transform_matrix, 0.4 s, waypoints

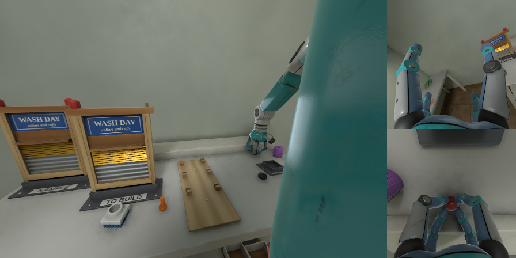R 232 -790 13, 8 -7 -99, 100 4 8, 19, tips 0 -17 122, 16 0 121, 0 15 121, -16 0 122. L 388 347 534, 93 -35 -8, -35 -93 8, 126, tips 0 73 123, 73 0 123, 0 -73 123, -73 0 123. Base. Head -54 16. Camera 131 -76 322, 56 -78 -28, -81 -58 0
right matrix: -0.037 0.996 0.081 0.232 0.997 0.042 -0.066 -0.790 -0.069 0.078 -0.995 0.013; gripper: 0.019; thumb: 0.000 -0.017 0.122; index: 0.016 0.000 0.121; middle: 0.000 0.015 0.121; ring: -0.016 0.000 0.122
left matrix: 0.101 -0.348 0.932 0.388 0.052 -0.934 -0.354 0.347 0.994 0.084 -0.076 0.534; gripper: 0.126; thumb: 0.000 0.073 0.123; index: 0.073 0.000 0.123; middle: 0.000 -0.073 0.123; ring: -0.073 0.000 0.123
base: 0.000 0.000 0.000
head: -0.950 0.279

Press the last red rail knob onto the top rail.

right matrix: -0.036 0.999 0.015 0.229 0.999 0.036 -0.003 -0.787 -0.004 0.015 -1.000 0.014; gripper: 0.002; thumb: 0.000 -0.013 0.120; index: 0.010 0.000 0.119; middle: 0.000 0.010 0.119; ring: -0.009 0.000 0.119
left matrix: 0.101 -0.348 0.932 0.388 0.051 -0.934 -0.354 0.346 0.994 0.084 -0.077 0.533
head: -0.948 0.279
